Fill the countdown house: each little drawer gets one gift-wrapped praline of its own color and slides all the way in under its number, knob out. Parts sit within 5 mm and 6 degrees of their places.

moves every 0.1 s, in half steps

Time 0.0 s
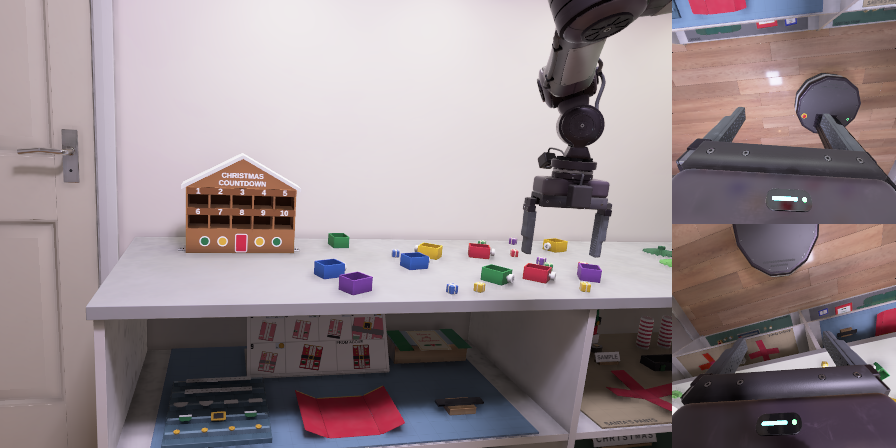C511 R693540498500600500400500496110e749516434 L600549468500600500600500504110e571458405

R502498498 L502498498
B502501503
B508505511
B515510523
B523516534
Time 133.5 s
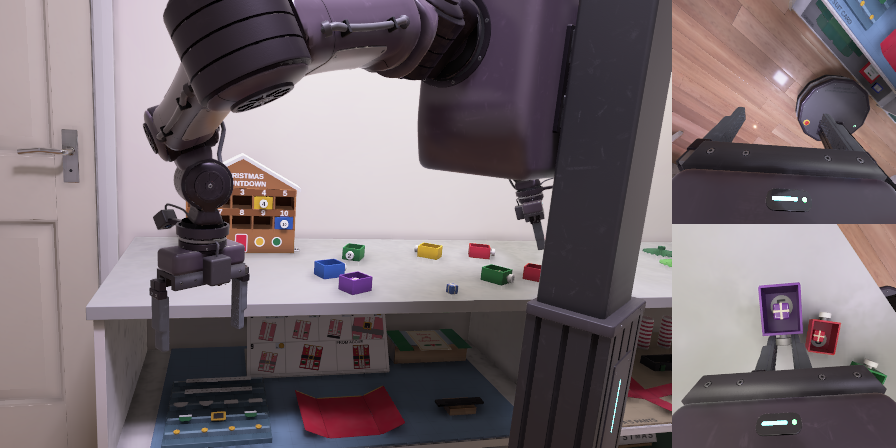C511 R641573587531595490470500405020e655462549 L458576421500600500568500573110e481484356

R451494491500446500500
R448494493500444502500
R448494493500444502500
R444494492500446500500
R444494492500446500500
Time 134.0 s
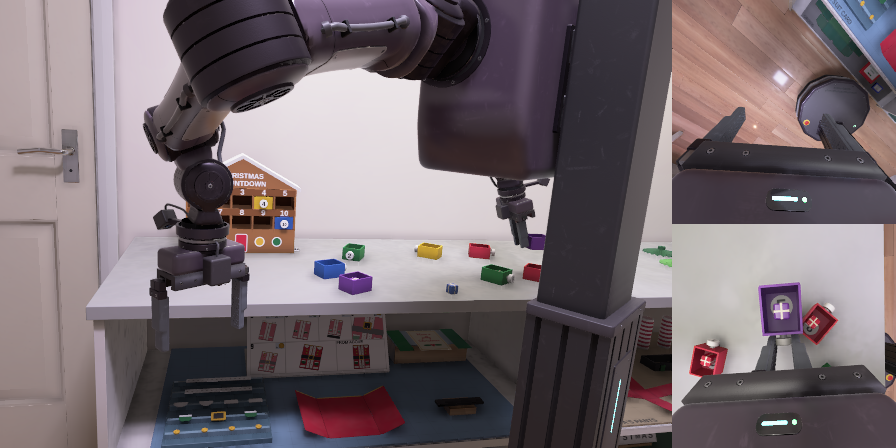C511 R628572586532595505517500402020e654462549 L458576421500600500568500573110e481484355

R442494494500446500500
R440494493500446500500
R441494491500446500500
R437492490502448500500
R434492492502448500500
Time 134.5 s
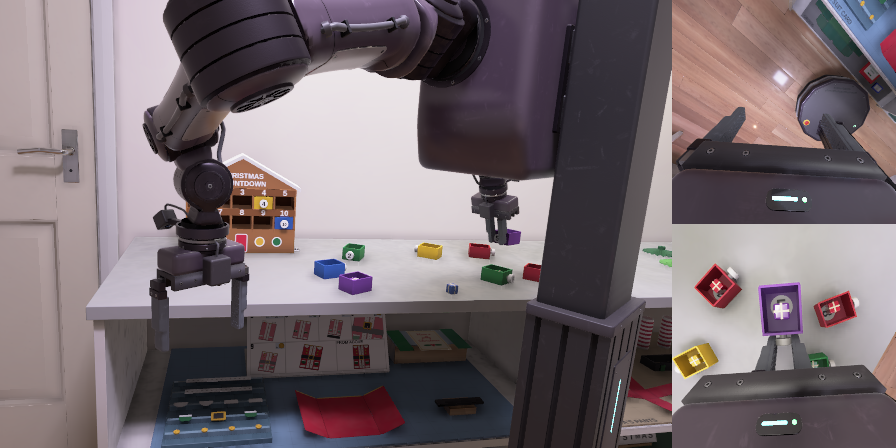C511 R609570584524595522568500427020e652464552 L458576421500600500568500573110e481484355

R432492492500448500500
R428492491500450502500
R424492492500450502500
R420492491500452500500
R418492491500454500500
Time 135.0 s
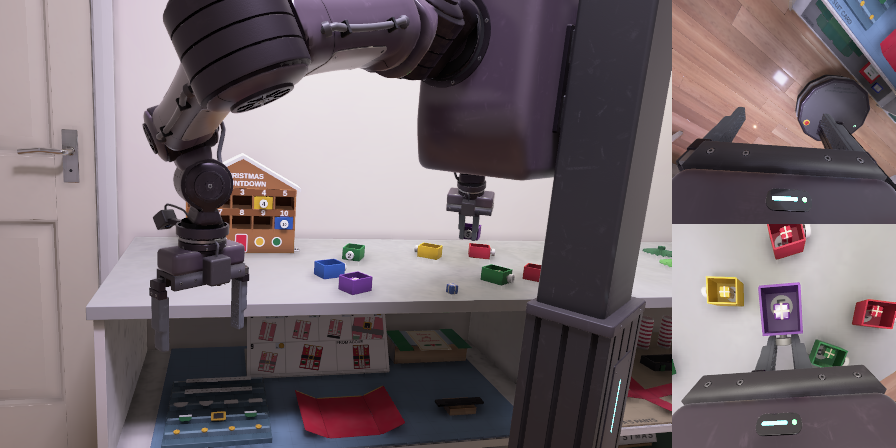C511 R590569582512595530593500464020e647470556 L458576421500600500568500573110e481484355

R414492490500456500500
R410490491502458500500
R406490492502462502500
R402490491500466502500e434538531
R400488491500470500500e421540532
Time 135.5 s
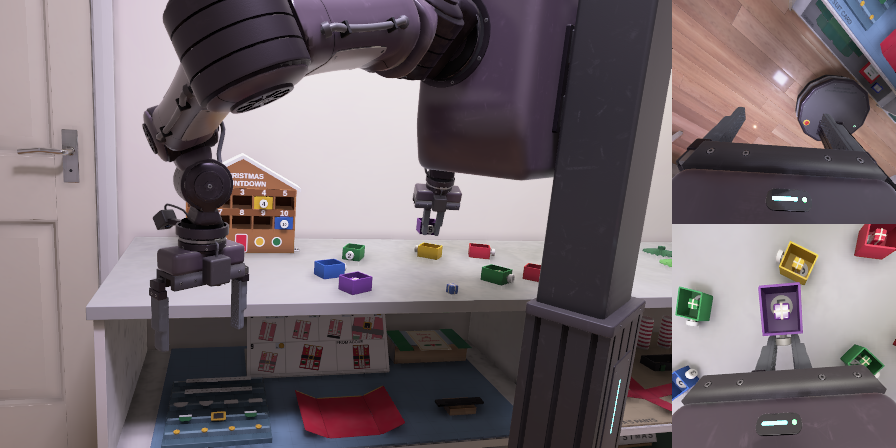C511 R562566579498595532600500506020e634481564 L458576421500600500568500573110e481484355

R395488492500476500500e411530534
R394490489500484500500e399516533
R393488491500490500500e389500529
R393488493e384482524
R395488496502498500500e382472516
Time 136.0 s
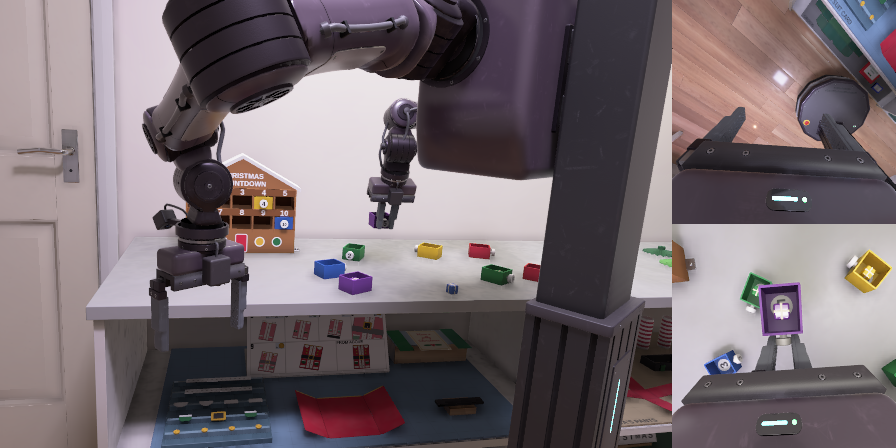C511 R535564577494595531598500521020e606483572 L457576421500600500568500573110e482484355

R395488496e382464505
R395488496e384458496
R394488498500500502500e385454483
R394488500e389454474
R393488504e392464462
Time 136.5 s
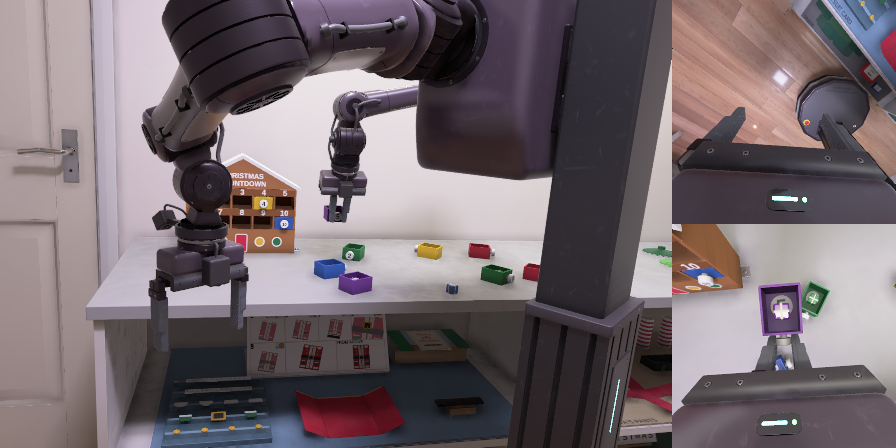C511 R505561577494595532598499521020e574472570 L457576421500600500568500573110e482484355

R395488504e399486454
R401488503e407498447
R411490505e416504443
R433492506e437510452
R461494502
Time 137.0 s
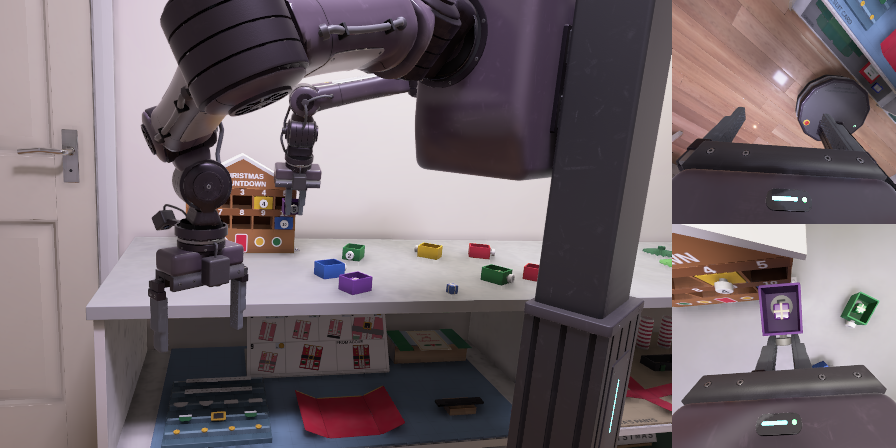C511 R475558578493595532598500521020e550470556 L457576421500600500568500573110e482484355

R485496501
hold
hold
hold
hold
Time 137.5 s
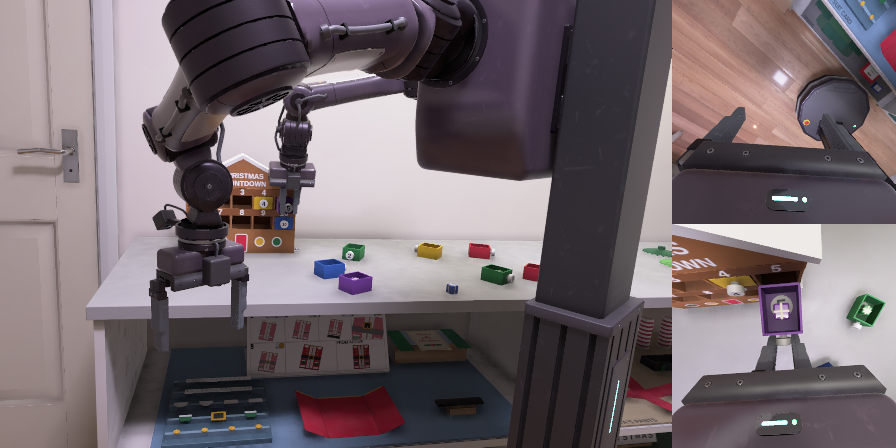C511 R473558578493595532598500521020e548470555 L458576421500600500568500573110e482484355

hold
hold
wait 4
R506500501
hold
hold
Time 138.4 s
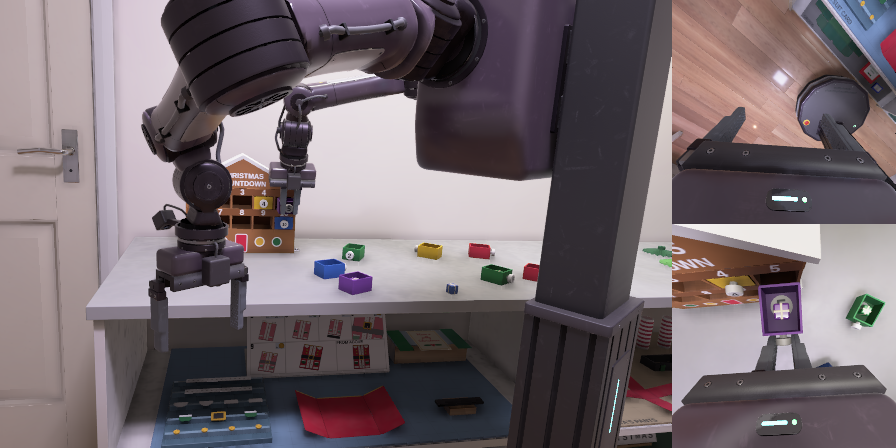C511 R473558578493595532598500521020e549471555 L457576421500600500568500573110e482484355

R504498501
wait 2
R501498506500498500500
R499496514
R498498518
R501498516
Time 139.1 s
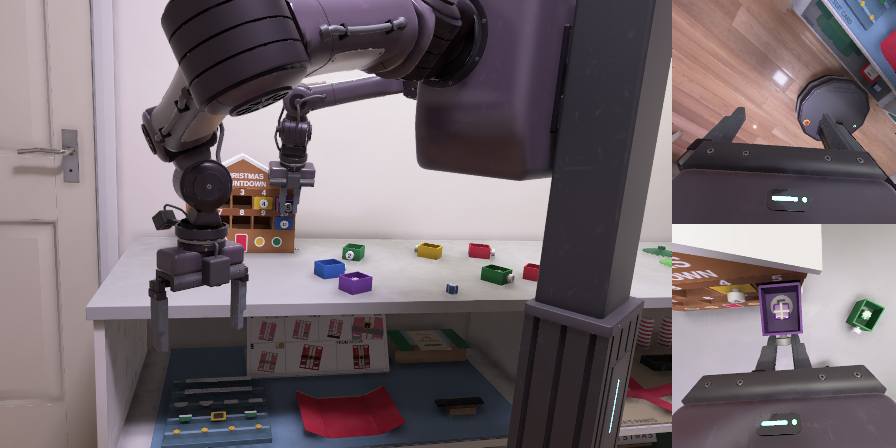C511 R472558581493595532598500522020e548471554 L457576421500600500568500573110e482484355

R502498509
hold
R504498501
hold
hold
R501498513
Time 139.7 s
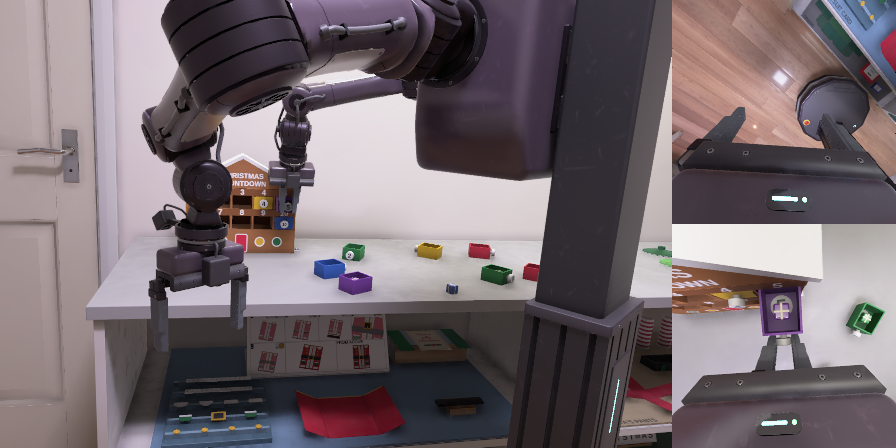C511 R472558583493595532597500522020e548471554 L457576421500600500568500573110e482484355

R498498526
R496500536
R495500540
R495498540
R497498534
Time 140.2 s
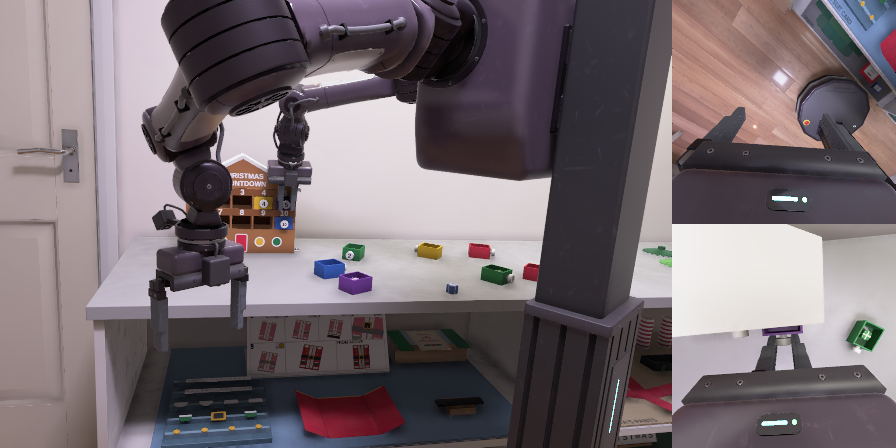C511 R470558593493595531598500522020e544473550 L457576421500600500568500573110e482484355

R499500522
R501498515502500500515
R505498507
hold
hold
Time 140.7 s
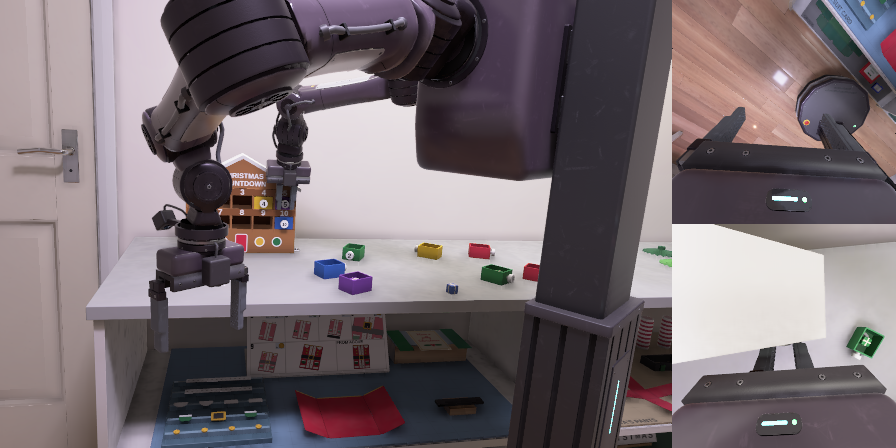C511 R469558596493594532598500522031e540475546 L457576421500600500568500573110e482484355

hold
hold
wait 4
R507498497
hold
R507498497
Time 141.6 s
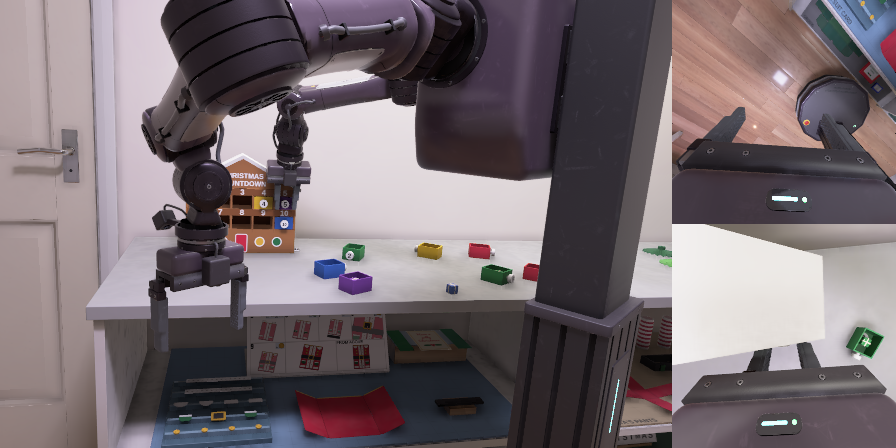C511 R469558596493594532598500522035e541474547 L457576421500600500568500573110e482484355

hold
hold
R509496488
R513494476
R526496475498496500500
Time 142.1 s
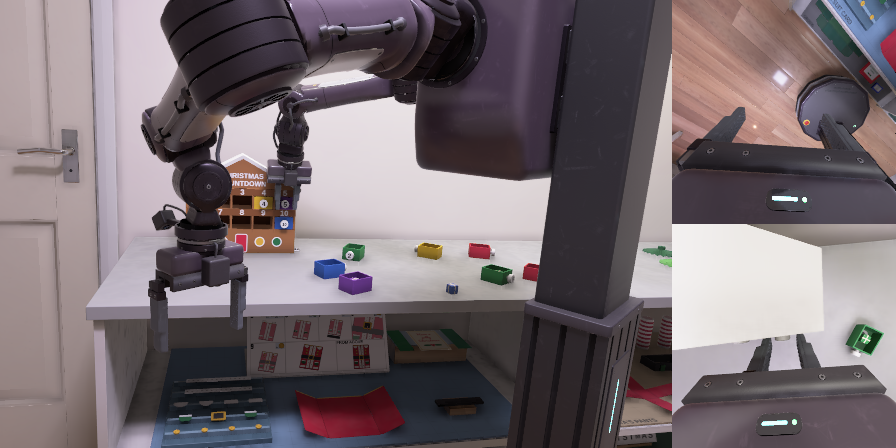C511 R470558594493594532598500522035e544473550 L457576421500600500568500573110e482484355

R542498476498492500503
R568502488498488500500
R590504499496484499500
R602510510497480497500
R605512516497478497500
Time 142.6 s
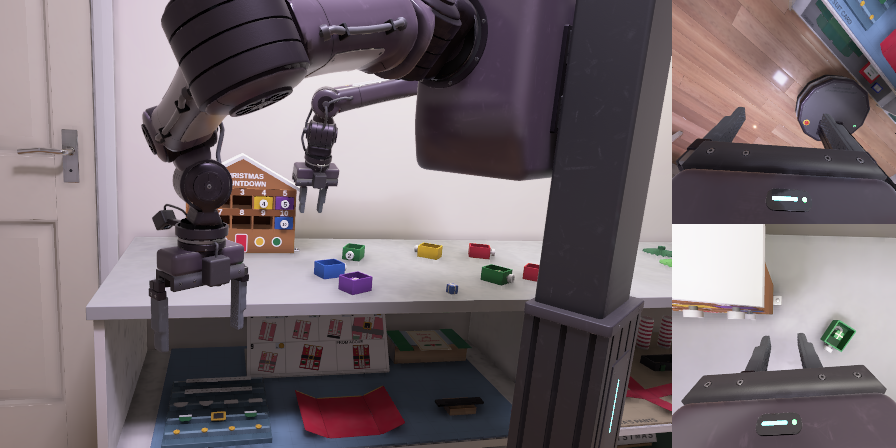C511 R489559592490595530594499535038e566469567 L458576421500600500568500573110e482484355

R604514518496476499500
R604514520496476499500e600492530
R604514520497478497500
R604512520498478500500
R604512522498478500500
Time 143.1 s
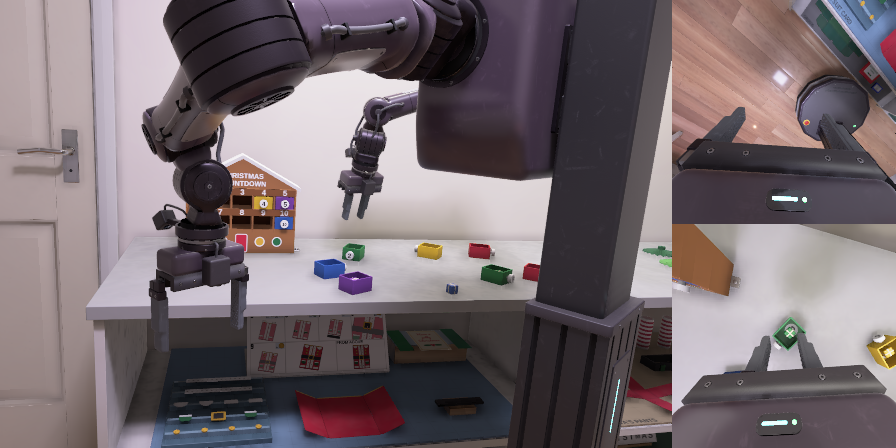C511 R518563598485596524584499555038e596467574 L457576421500600500568500573110e482484355

R604512522498478500500
R604514522498478500500
R604514520498478500500
R602512520498478500500
R602512522500478500500
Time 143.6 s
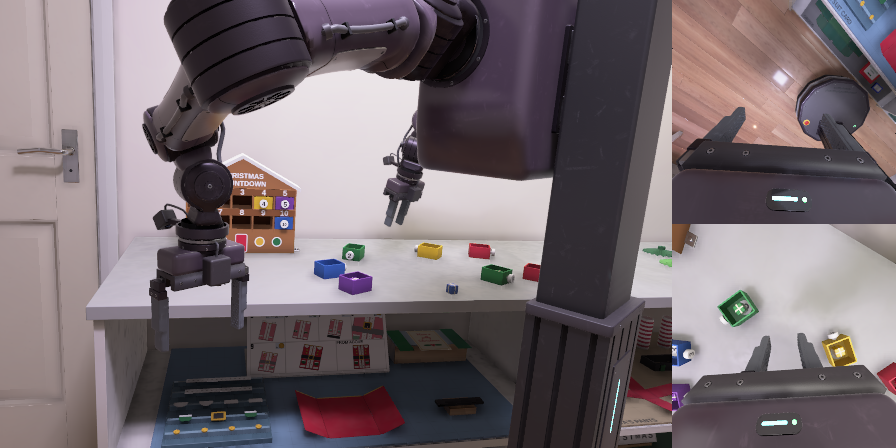C511 R544566603481596520572500570038e624469570 L458576421500600500568500573110e482484355

R604512522500478502500
R604514520500478502500
R604514520500476500500
R602512520500476500500
R600512521502478502500
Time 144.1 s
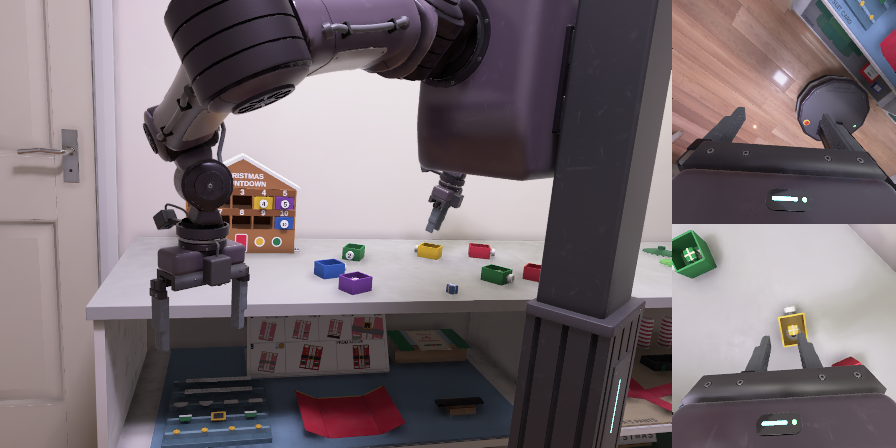C511 R575571610476596514553501585038e644471559 L458576421500600500568500573110e482484355

R602512522502478502500
R604512520500478500500
R602512520502478502500
R602514520502478502500
R602512520502478502500e508506490
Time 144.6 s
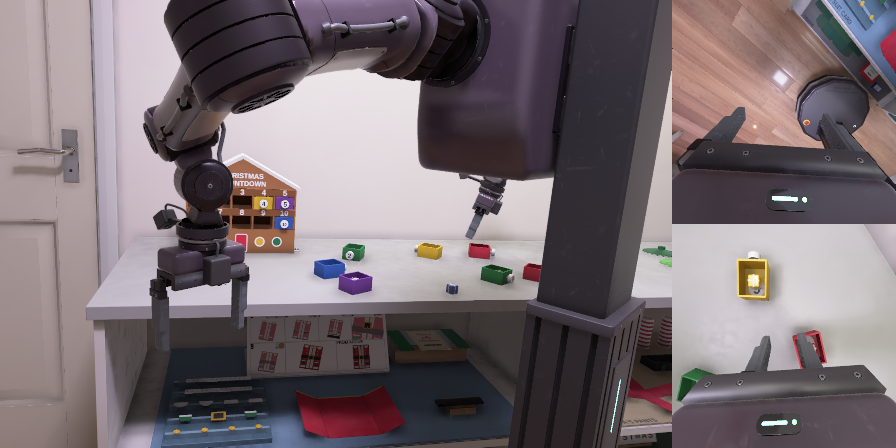C511 R604575616471595509534501594038e653471551 L458576421500600500568500573110e481484355

R596510519502478502500
R586510519502480502500
R565508512502486500500
R540504506502492500500
R518500500
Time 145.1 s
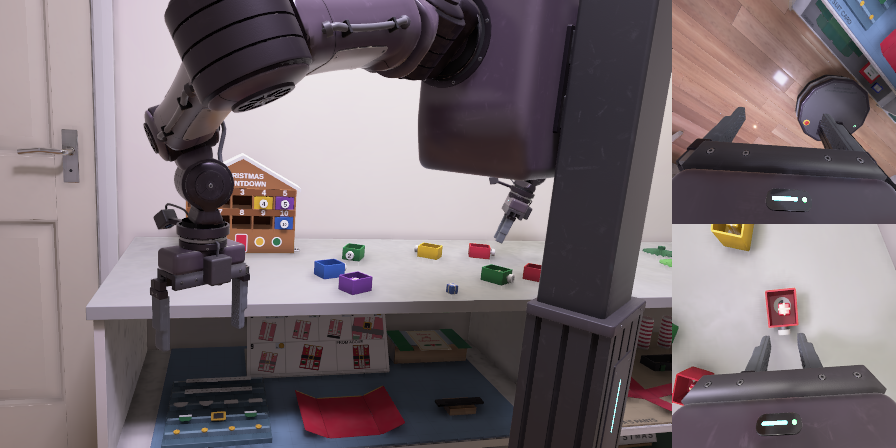C511 R624577621468595506519500598038e653472551 L458575421500600500568500573110e481484355

R507498497
R500498498500500500500
hold
hold
hold
hold
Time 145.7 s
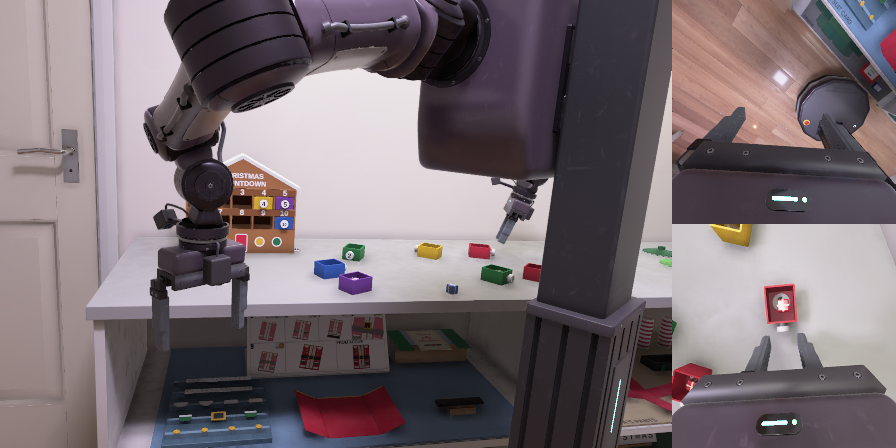C511 R625577621468595506518500598038e653472552 L458575421500600500568500573110e481484355

R497498497
R495498497
hold
R498496498
hold
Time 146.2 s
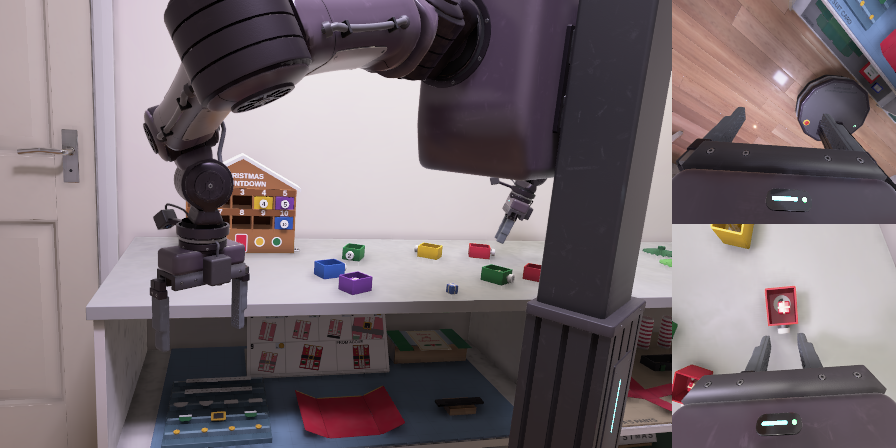C511 R624577621468595506518500598038e653472551 L458576421500600500568500573110e481484355

hold
R495518497
R488538499
R485544501
R490542500500502500475
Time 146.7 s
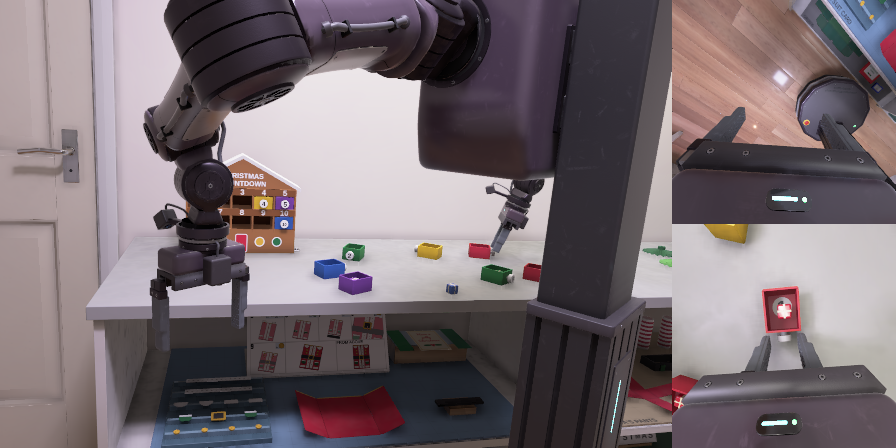C511 R621585621468595505518501598038e649472555 L458576421500600500568500573110e481484355

R494530499
R497516497502500500500
R498506498
hold
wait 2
R500498498500500500492
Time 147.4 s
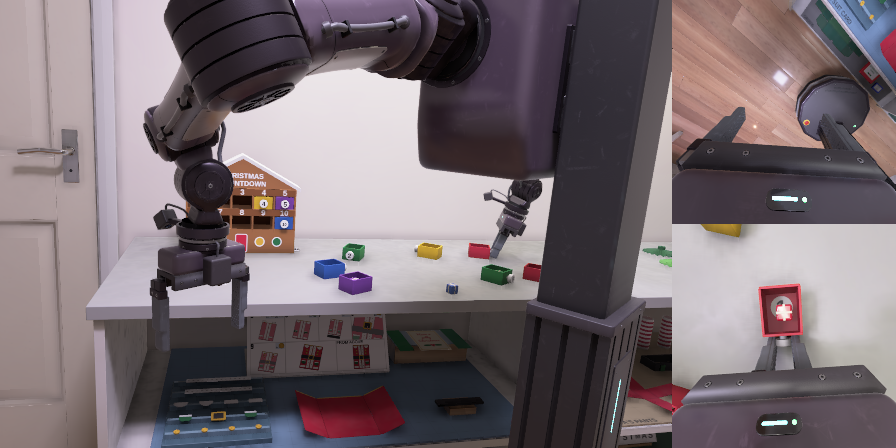C511 R621589621468595506519500598020e646473557 L458576421500600500568500573110e481484355

hold
hold
R500482498
R500462498
R500442498
R500432498
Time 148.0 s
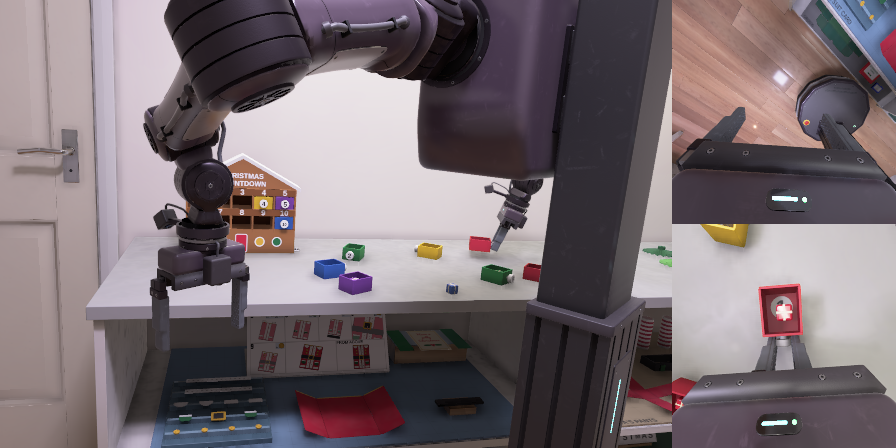C511 R621582621468595506519500598020e650472554 L458575421500600500568500573110e481484355

R501444496
R500464498
R498484498
R500494498
hold
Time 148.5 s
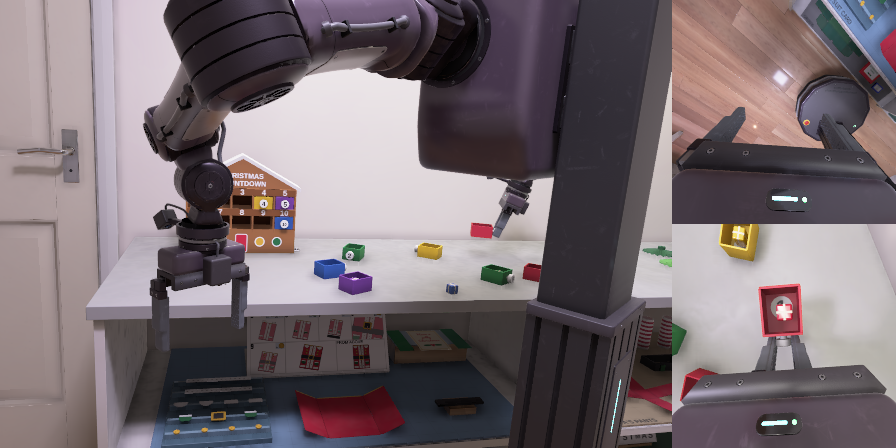C511 R621573621468595506519500598020e653471551 L458576421500600500568500573110e481484355

hold
hold
R500488498e497484503 L500490498e498488502
R500472498e497468503 L500472498e498472502
R498458498e500458502 L500458498e498460500
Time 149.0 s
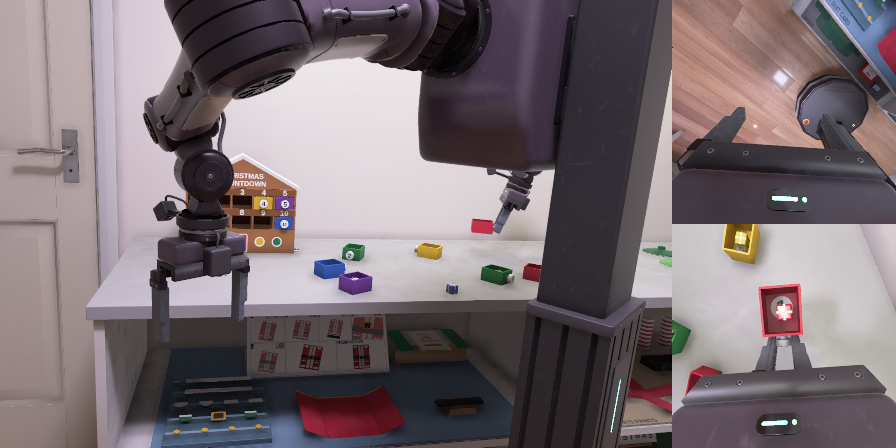C511 R621569621468595506519500598020e653468551 L458571421500600500568500573110e481481355

R498450498e502460498 L501452496e502464498
R501454496e502464498 L501456496e500464500
R500462498e500466500 L500464498e498464502
R500468498e497466503 L500470498e495462503
R498478498e495468505 L498480498e493462505
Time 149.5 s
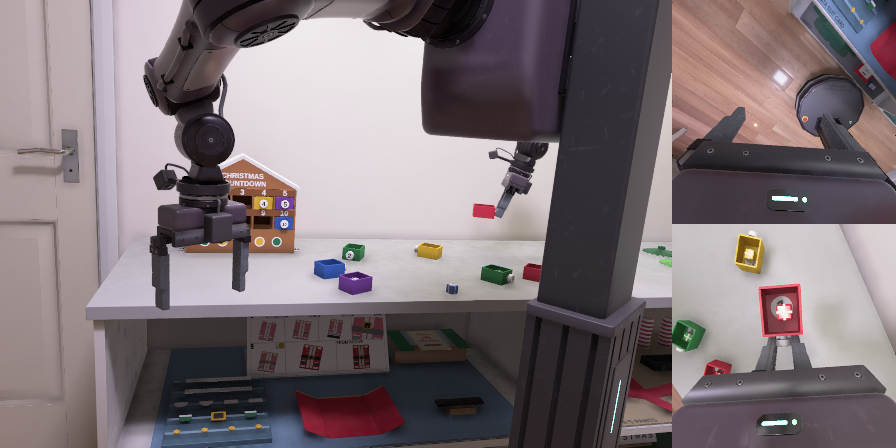C511 R621559621468595506519500598020e654457551 L458561421500600500568500573110e482472355

hold
R500498498
hold
hold
hold
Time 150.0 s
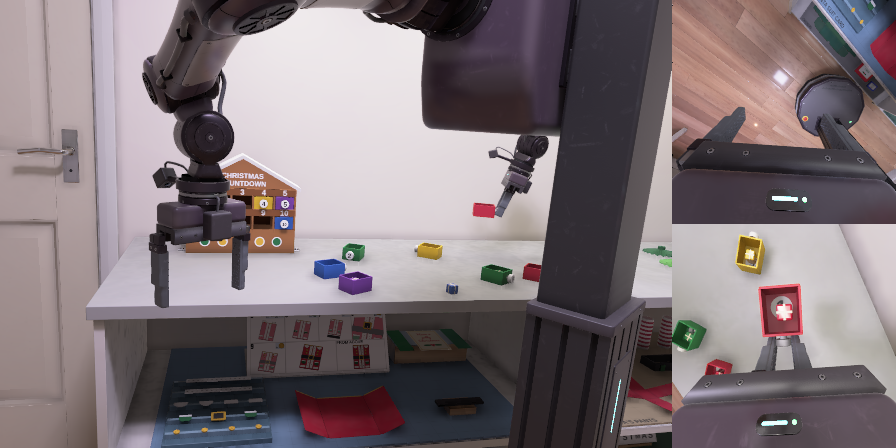C511 R621558621468595506519500598020e653455551 L458560421500600500568500573110e481469355

B502502504
B508508516
B517517533
B525525548
B530531558
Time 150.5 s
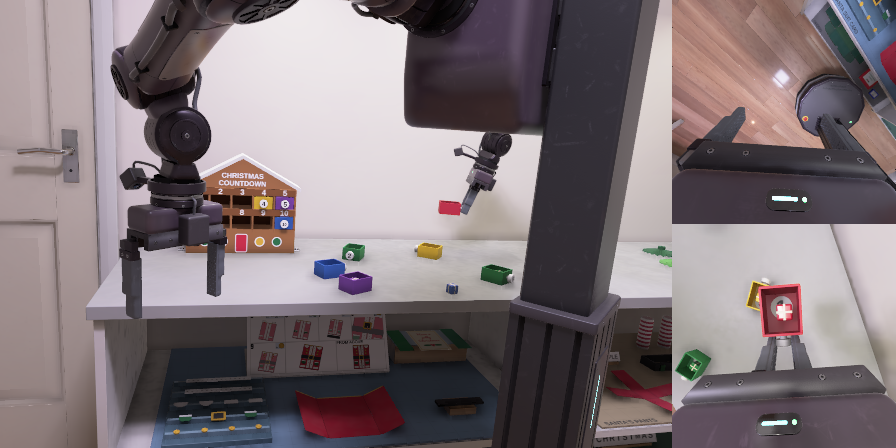C511 R589559625467594502508500600020e634455557 L450560407500600500559500581110e481469347

B533534563
B533534564
B530531560
B525526551
B519520539
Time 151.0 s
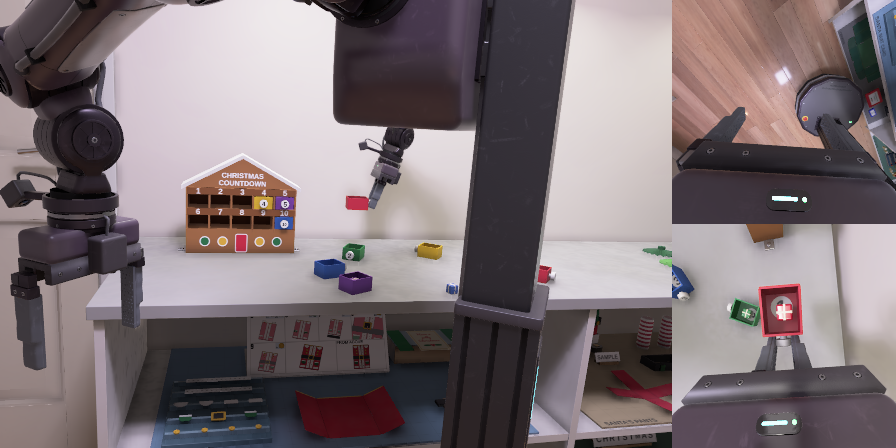C511 R524558621468595495485500599020e582455566 L437561378500600500540500592110e482469325

B511511523
L506496501
hold
hold
hold
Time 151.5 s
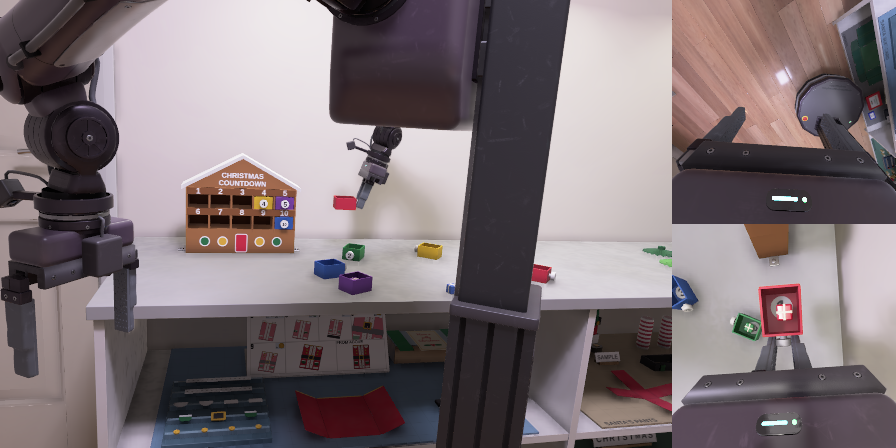C511 R519559620468594494483500599020e574455566 L438560375500600500538500593110e483469322

hold
hold
hold
hold
hold
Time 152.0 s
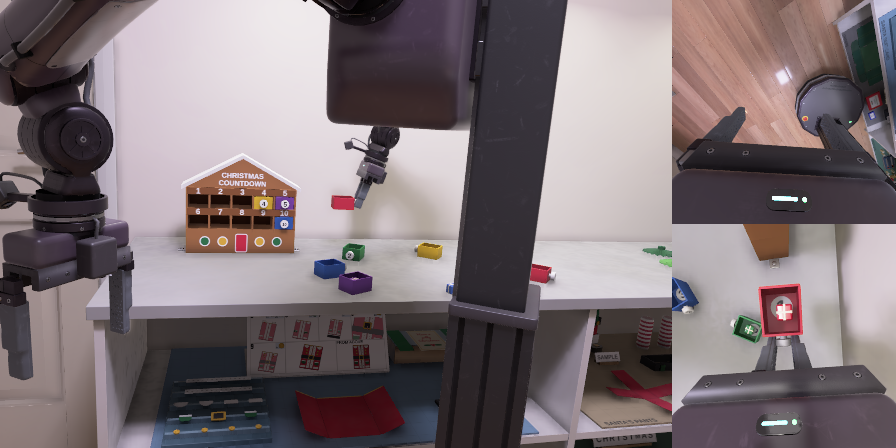C511 R518558620468595494483500598020e573455566 L437560375500600500537500593110e483469322

hold
R497496485500504500500
R491494465500508500500
R484492439500514500500
R479490418500522500500
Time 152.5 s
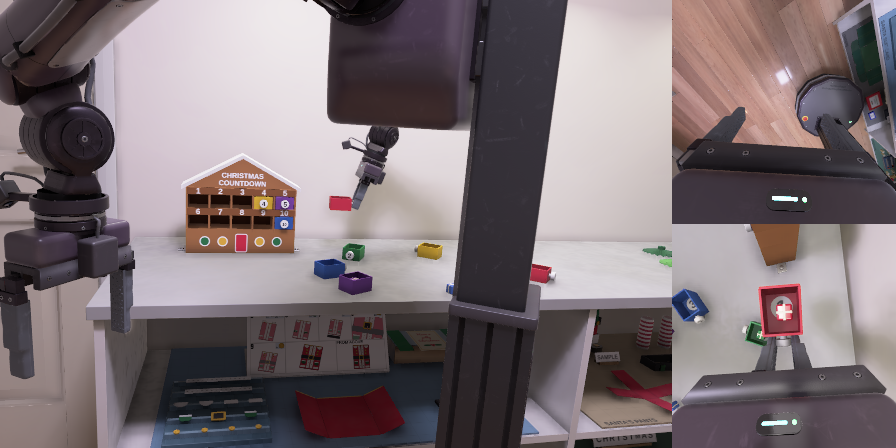C511 R515558610468595497491500600020e579455563 L437560375500600500538500593110e483469322

R473488406502526500500
R468490401500528502500e543506470
R462492400500528502500
R456492402500530500500
R452492408498530500500
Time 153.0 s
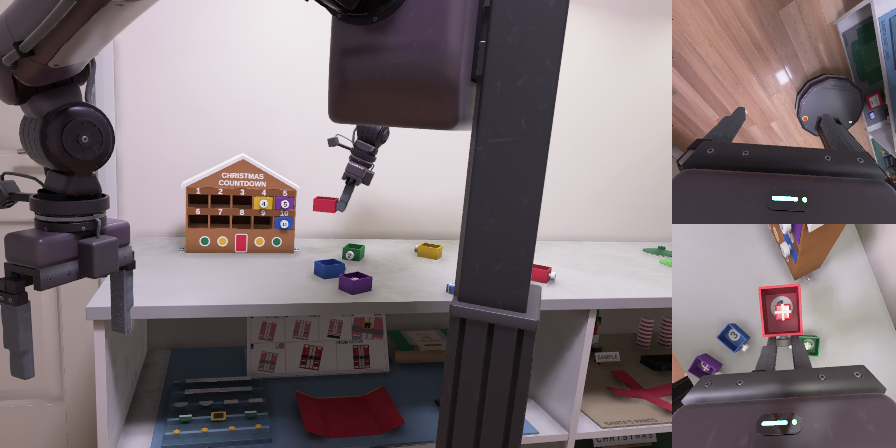C511 R505555584468595507519500598020e589455556 L437560375500600500538500593110e482469322

R450494411498532500500e485510511
R445494414500534500500
R437494421500534502500
R432496428500534502500
R426498437500536500500
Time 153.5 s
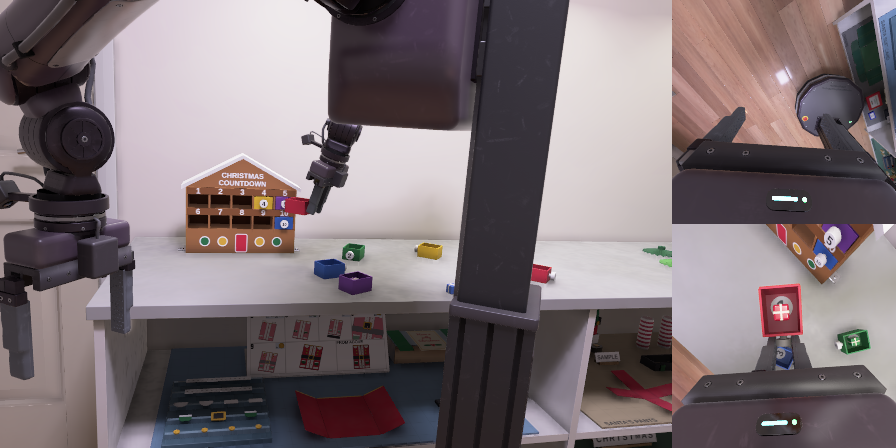C511 R487554562472595516550500587020e576456564 L437560375500600500538500593110e482469322

R419498448500538500500
R413500457500538500500
R409500468500538500500e338496522
R407500478500538500500e343496505
R404502492500536500500e359502488
